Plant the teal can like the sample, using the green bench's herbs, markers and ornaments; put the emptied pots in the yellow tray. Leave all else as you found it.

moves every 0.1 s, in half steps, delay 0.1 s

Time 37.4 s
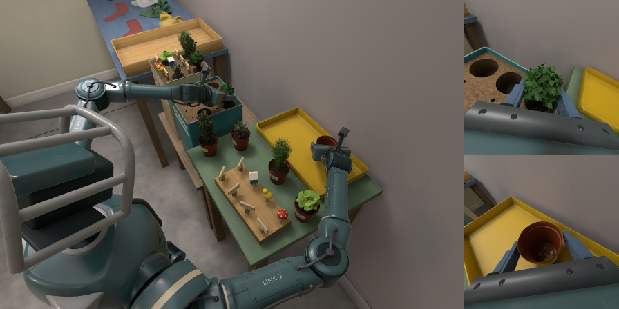C550 R578684411515554583599498483082e543648296 L489665469559551563574498432056e385623418

hold
R499476498500500500513 L495476496
R500450496 L491448491
R499424494 L488422486
R497410495 L486408483e481456485
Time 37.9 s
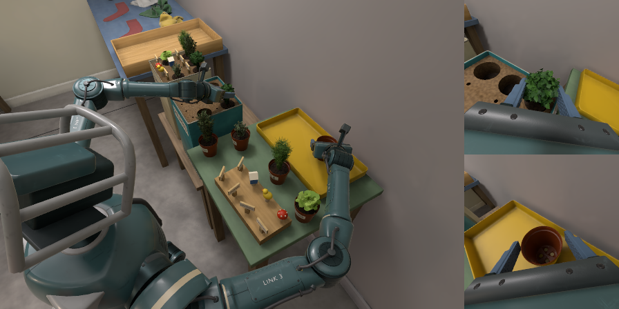C550 R578678410515553583599499483093e544646295 L488659468559551563574498433056e383621417

R495400491 L483398482
R488402486 L481398478
R464416481500496500500 L477408465498506501500
R440432473502494499500 L471424447498514501500
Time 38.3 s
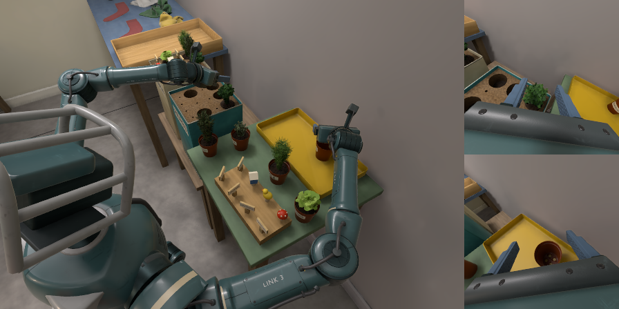C550 R577657409515553583599499483095e544636293 L484638464559551563574498432056e378612414

R422454465502492499500 L465458426501522502500e440490485
R410472460500490500500 L460490408501528502500e426504485
R405482458500490500500 L456510401499530503500e424520489
R406482460501492502500 L456516401499532503500e428528489
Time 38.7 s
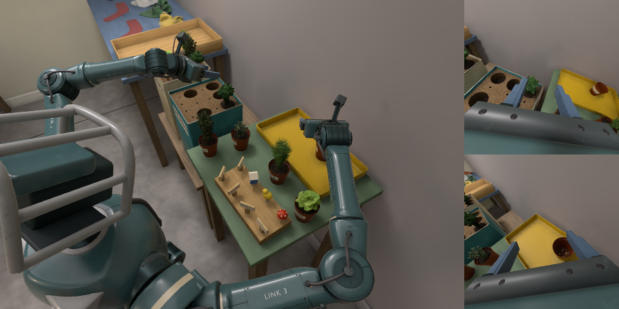C550 R561646402511552585599498489095e546629282 L476628448567552553562499422056e365610411

R406480460501492502500 L457518400499532503500e431532485
R403482459500490500500e498482467 L457520400499532503500e437534484
R406482460500490500500e498480471 L462534409499528503500e445538487
R407480462501490502500 L469552426498524501500e453540489
